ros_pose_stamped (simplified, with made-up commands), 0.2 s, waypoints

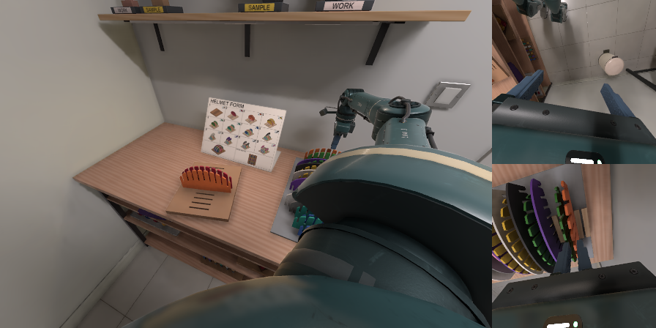R 258 -782 157, -1 0 -100, 36 -93 0, 13. L 271 330 458, 1 0 -100, 0 100 0, 110. Base. Head -45 41. Camera 89 -60 585, 54 -54 -65, -71 -71 0
right_pose: {position: {x: 0.2580, y: -0.7824, z: 0.1566}, orientation: {x: -0.983, y: -0.184, z: 0.006, w: 0.001}}
right_gripper: {position: 0.0129}
left_pose: {position: {x: 0.2706, y: 0.3304, z: 0.4580}, orientation: {x: 0.000, y: 1.000, z: 0.001, w: 0.004}}
left_gripper: {position: 0.1100}
base: {forward: 0.0000, left: 0.0000, turn_left: 0.000}
head: {pan: -0.784, tilt: 0.707}

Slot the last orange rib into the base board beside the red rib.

right_pose: {position: {x: 0.2580, y: -0.7824, z: 0.1486}, orientation: {x: -0.983, y: -0.184, z: 0.005, w: 0.000}}
base: {forward: 0.0001, left: 0.0000, turn_left: 0.000}
